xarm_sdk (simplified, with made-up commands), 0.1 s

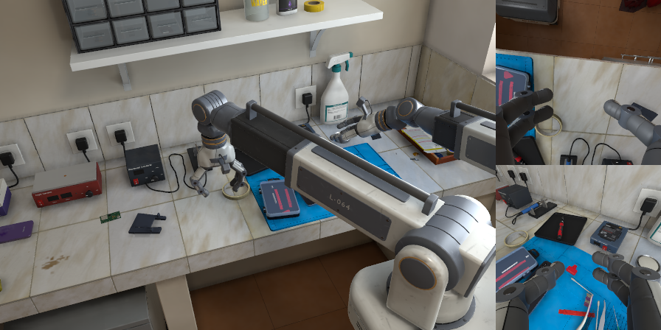R 680 42 163, 69 49 -54, 59 -81 1, 34, tips 0 -26 145, 12 25 147, -12 26 147. L 541 445 165, 0 1 -100, -5 100 1, 60, tips 0 39 137, 12 -38 138, -12 -38 138. Camera -360 583 896, 79 -19 -59, -28 -96 -7
right.set_servo_cartesian([679.7, 42.0, 163.2, 179.0, -57.6, 36.9])
right.set_gripper_position(231)
right.move_thumb(0.0, -25.9, 145.4)
right.move_index(11.5, 25.2, 146.9)
right.move_middle(-11.5, 25.8, 146.9)
left.set_servo_cartesian([540.5, 445.4, 165.0, 179.6, 0.2, -176.8])
left.set_gripper_position(403)
left.move_thumb(0.0, 39.2, 137.5)
left.move_index(11.5, -37.6, 138.5)
left.move_middle(-11.5, -37.8, 138.4)

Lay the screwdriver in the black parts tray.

finish()
